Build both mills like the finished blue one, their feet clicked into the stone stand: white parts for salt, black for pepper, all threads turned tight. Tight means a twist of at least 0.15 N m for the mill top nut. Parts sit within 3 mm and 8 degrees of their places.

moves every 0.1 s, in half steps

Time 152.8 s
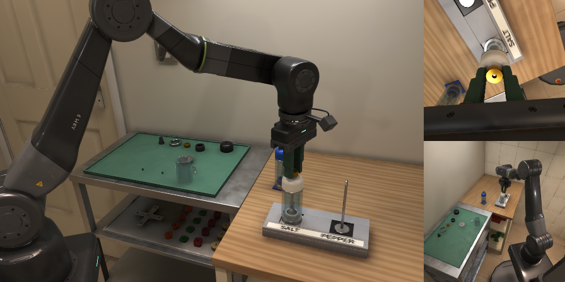C525 R539611431500600500420500440024e456512417

R496504498500610500500
R496504498500610500500
R496504498500610500500
R498504499500612500500
R498504499500612500500
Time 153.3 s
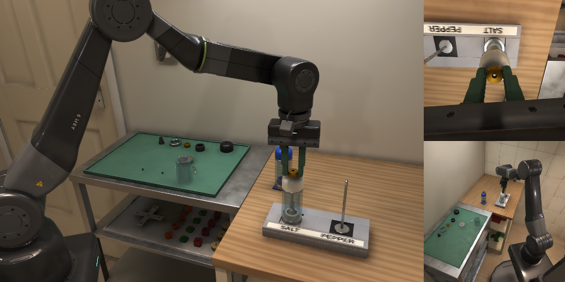C525 R539611431500600500408500539024e457512417

R498504499500610500500
R498504499500602500510
R498504499500564500500
R498504499500524500500
hold
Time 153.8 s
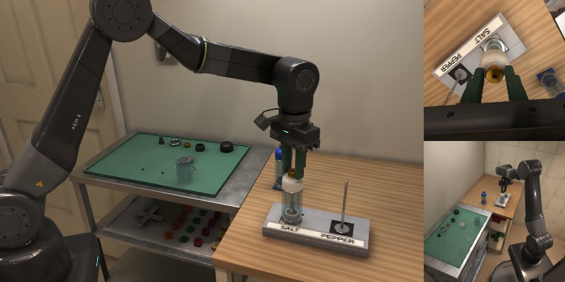C525 R539611431500600500446500584034e457512417

hold
hold
R496496498500492500500
R498496499500454500500
R498496499500412500500
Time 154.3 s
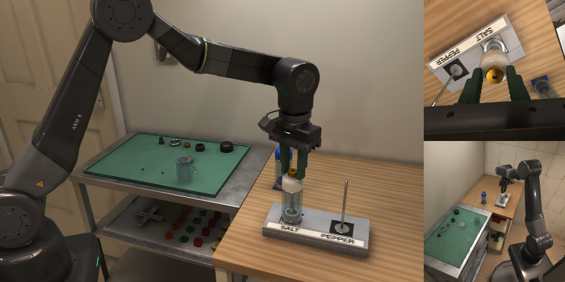C525 R539611431500600500427500569034e457512417

R498498499500394500500
R498498499500392500500
R498498499500392500500
R498496499500390500500
R498496499500390500500
